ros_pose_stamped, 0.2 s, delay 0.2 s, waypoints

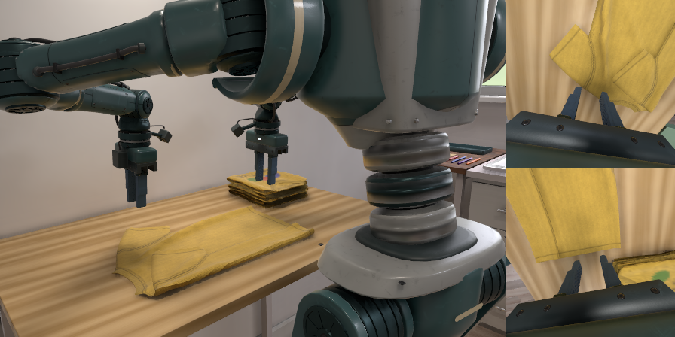R 455 -63 919, 5 1 -100, 98 18 6, 35. L 465 271 921, 4 5 -100, -98 -17 -5, 35. Base. Camera -388 488 1186, 83 -51 -23, -53 -85 -2
right_pose: {position: {x: 0.4553, y: -0.0634, z: 0.9186}, orientation: {x: 0.641, y: 0.767, z: 0.023, w: 0.016}}
right_gripper: {position: 0.0350}
left_pose: {position: {x: 0.4654, y: 0.2715, z: 0.9213}, orientation: {x: -0.763, y: 0.645, z: 0.002, w: 0.034}}
left_gripper: {position: 0.0348}
base: {forward: 0.0000, left: 0.0000, turn_left: 0.000}

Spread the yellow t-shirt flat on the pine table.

right_pose: {position: {x: 0.4988, y: -0.0557, z: 0.9149}, orientation: {x: 0.641, y: 0.767, z: 0.014, w: 0.012}}
left_pose: {position: {x: 0.5261, y: 0.2648, z: 0.9198}, orientation: {x: -0.764, y: 0.643, z: -0.003, w: 0.054}}
base: {forward: -0.0002, left: -0.0006, turn_left: 0.001}
